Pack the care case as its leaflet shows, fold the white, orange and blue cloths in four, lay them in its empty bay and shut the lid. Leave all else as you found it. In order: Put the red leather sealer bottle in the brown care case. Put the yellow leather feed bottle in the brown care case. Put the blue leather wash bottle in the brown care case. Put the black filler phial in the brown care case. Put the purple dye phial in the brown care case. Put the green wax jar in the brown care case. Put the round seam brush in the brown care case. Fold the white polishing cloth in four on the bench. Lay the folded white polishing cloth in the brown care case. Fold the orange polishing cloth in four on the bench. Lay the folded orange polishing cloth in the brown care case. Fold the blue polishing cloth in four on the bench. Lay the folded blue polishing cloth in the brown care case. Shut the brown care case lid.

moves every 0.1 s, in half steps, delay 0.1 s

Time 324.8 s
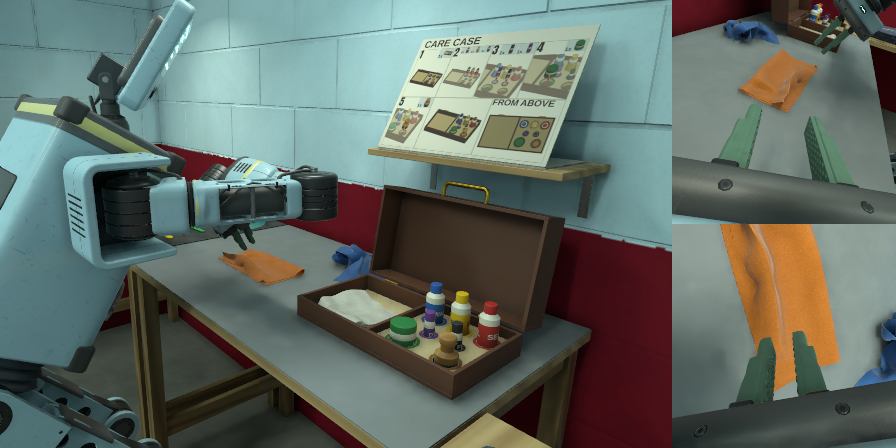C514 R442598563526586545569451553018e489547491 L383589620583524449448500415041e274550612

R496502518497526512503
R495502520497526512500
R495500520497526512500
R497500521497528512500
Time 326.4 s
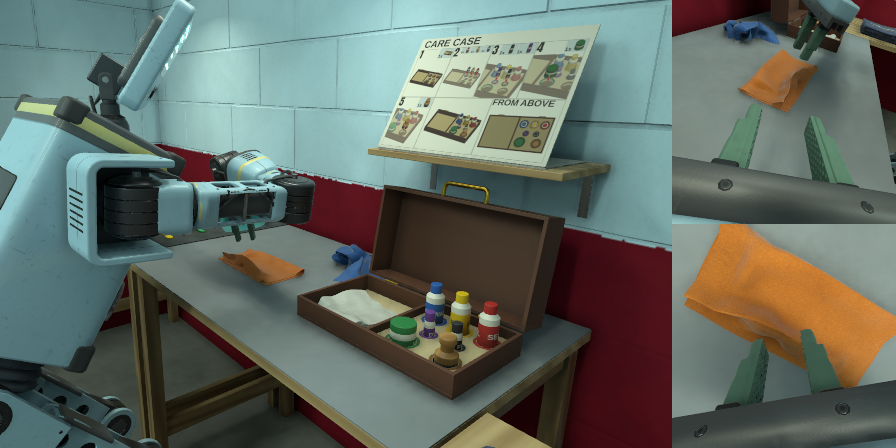C514 R437599580517597514598485484032e475554512 L383589620583524449448500415041e274550612

R489508523498528508504
R489508523498528508500
R490508522498528510500
R490508522498528510500
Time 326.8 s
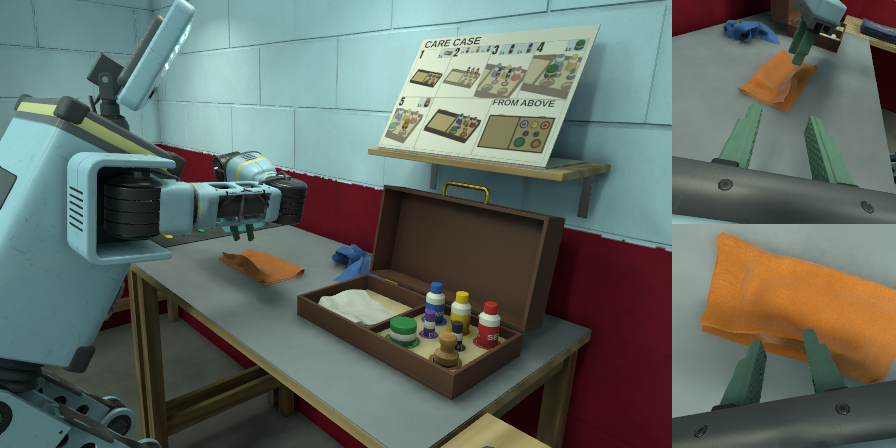C514 R434601585513599509593491464036e470556516 L383589620583524449448500415041e274550612

R489508523496528509504
R489508523496528509500
R489508523498528510500
R489508523498528508500
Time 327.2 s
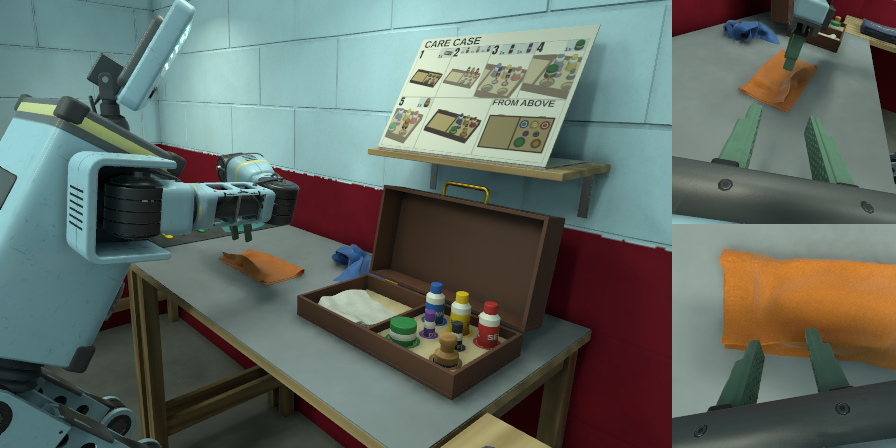C514 R432603590508600504584496445040e465557521 L383589620583524449448500415041e274550612

R489508523498526508504
R489508523498526510500
R491508520497526507500
R492504516497520505500
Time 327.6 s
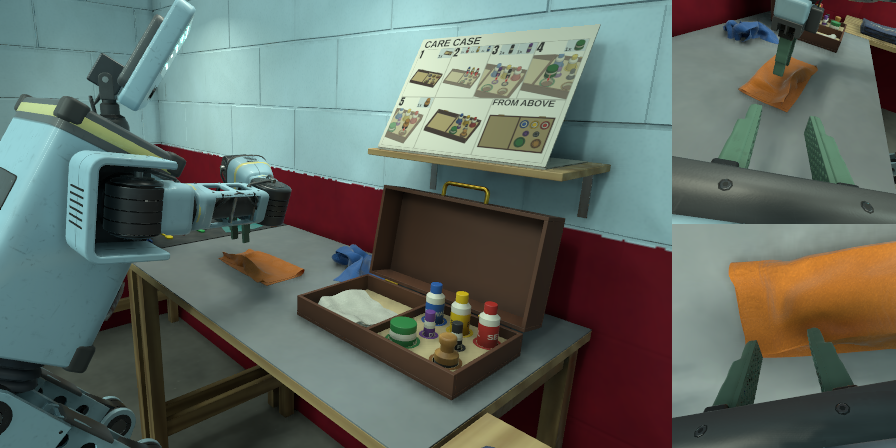C514 R430605595502600500571499430044e459558524 L383589620583524449448500415041e274550612

R495502511498512504500
hold
hold
hold
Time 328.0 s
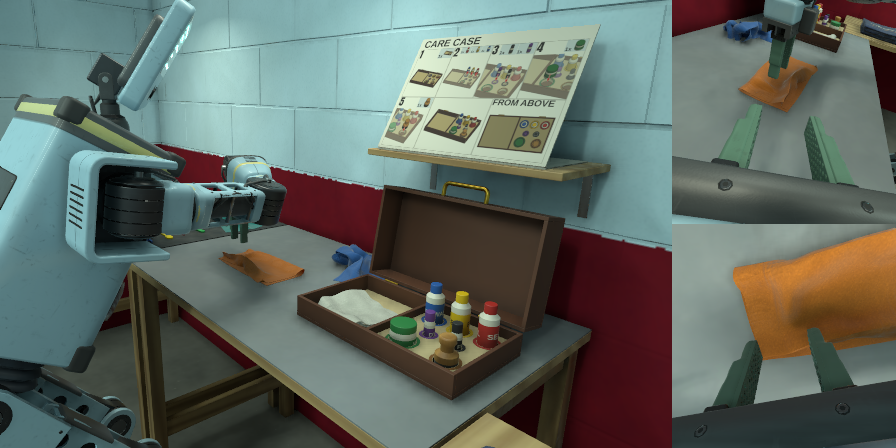C514 R429605596500600500567499426044e458558525 L383589620583524449448500415041e274550612

R498504504
R498510508
R495520515498500499500
R493528519497500496500
R492534521497500496500
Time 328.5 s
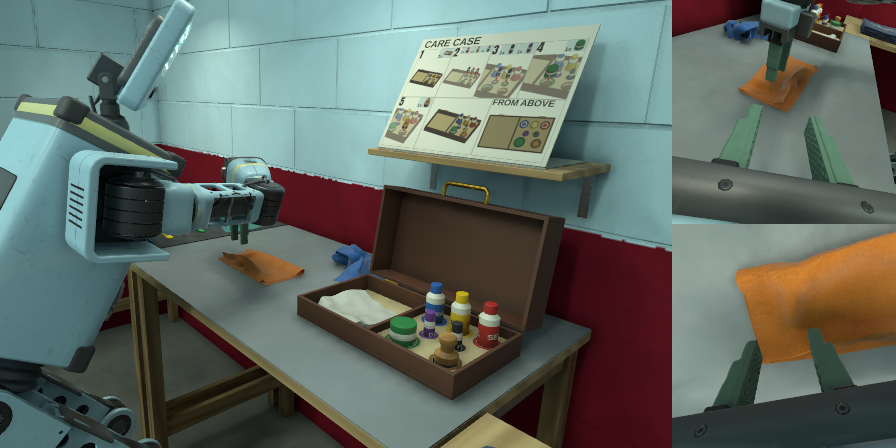C514 R428608599501600499567499426044e454559528 L383589620583524449448500415041e274550612

R493536519497500496500
R496536513
R498534508
R500528504
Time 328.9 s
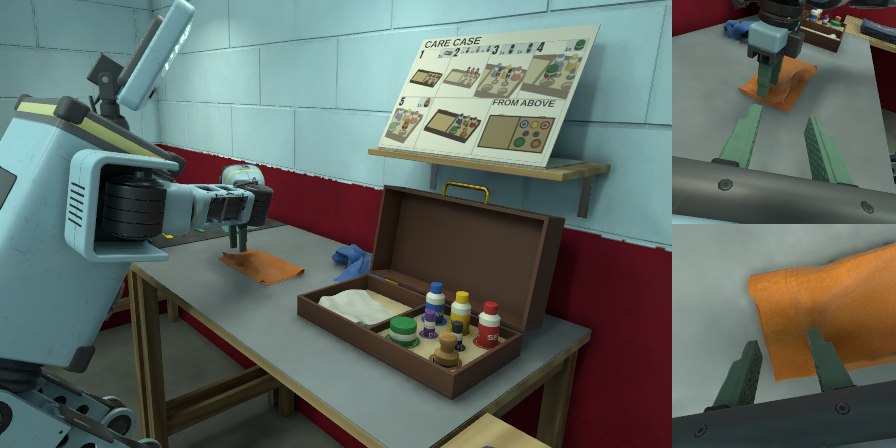C514 R427615602503600497567496426044e449562530 L383589620583524449448500415041e274550612

R499518502
R500508500
hold
hold
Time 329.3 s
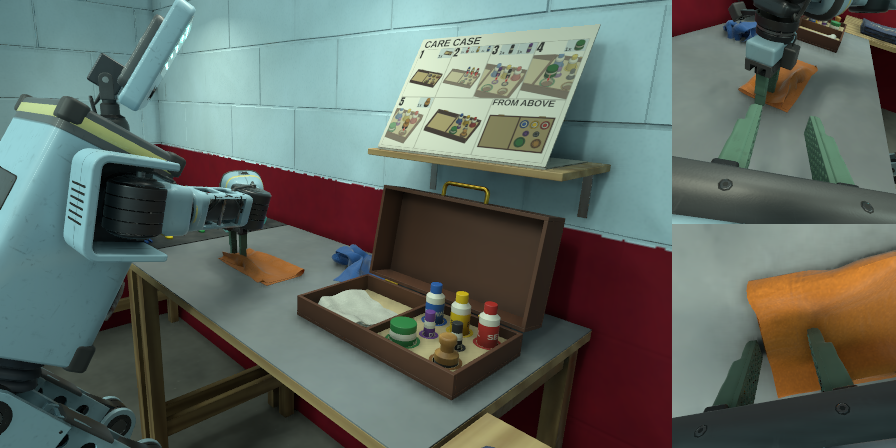C514 R427619602503600497567496426044e448563530 L383589620583524449448500415041e274550612

R501502498500500500496
R504502497498500499492
R504502495
R504502497500500500496
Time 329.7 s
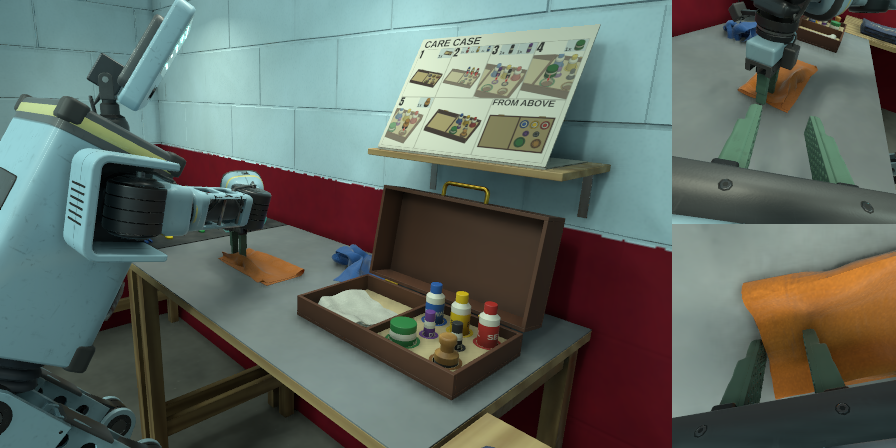C514 R427619602503600496567495426036e448563530 L383589620583524449448500415041e274550612

R504502495500500500500
R504502495498500499496
hold
R501502498498500499496
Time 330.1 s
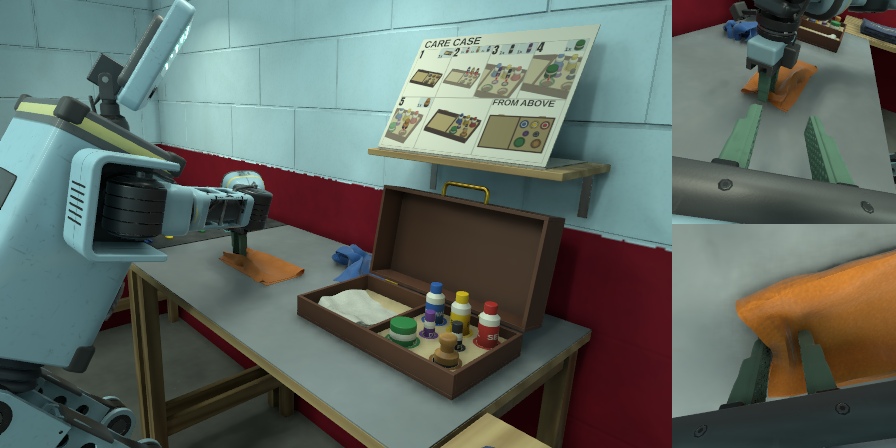C514 R428619601504600496567494426028e449563530 L383589620583524449448500415041e274550612

R502502496
R502502496498500499496
R504502495499500497500
R504502497499500497495
